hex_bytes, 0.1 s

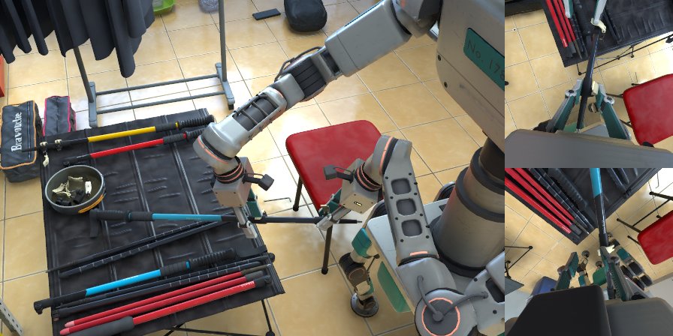R 5 963 728, 28 96 -1, 22 -5 97, 50. L 179 953 734, -39 91 13, 22 -4 97, 30. Camera 1166, 0 73 69, 100 0 0

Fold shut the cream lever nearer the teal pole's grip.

7FC7E5847800800800A73800800800800800800FFF
